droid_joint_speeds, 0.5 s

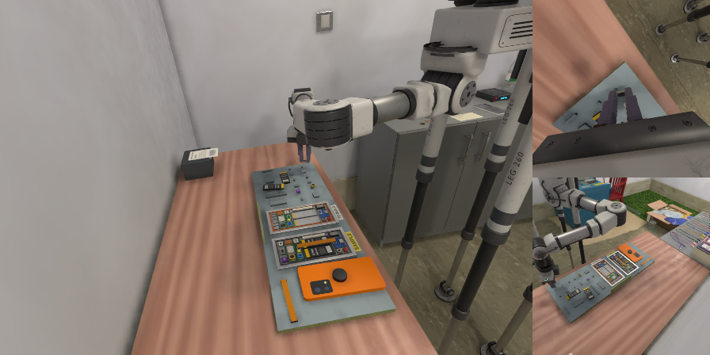R joints -25 92 98 126 93 82 16, 550 -238 52, 0 0 -100, -89 45 0, 15. Torso joints 686. Base. Camera 750 642 544, -5 -85 -53, -99 12 -11

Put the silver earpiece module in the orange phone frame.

[-0.45, 0.03, 0.02, 0.00, -0.01, -0.03, 1.06, 0.90, 0.003, 0.000, 0.000, 0.000]
